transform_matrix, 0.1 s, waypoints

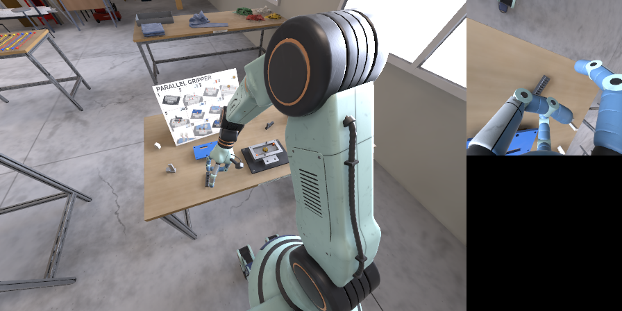R 354 151 83, -28 36 -89, 17 93 33, 77, tips 0 28 102, 49 28 147, -48 28 147. Base. Camera 41 186 658, 55 -19 -81, -32 -95 0
matrix: -0.943 0.174 -0.285 0.354 0.061 0.929 0.364 0.151 0.328 0.326 -0.887 0.083; gripper: 0.077; thumb: 0.000 0.028 0.102; index: 0.049 0.028 0.147; middle: -0.048 0.028 0.147
base: 0.000 0.000 0.000

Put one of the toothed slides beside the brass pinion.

matrix: -0.742 0.620 -0.256 0.350 0.456 0.746 0.485 0.173 0.491 0.243 -0.836 0.083; gripper: 0.078; index: 0.049 0.028 0.146; middle: -0.049 0.028 0.146
base: 0.000 0.001 0.000
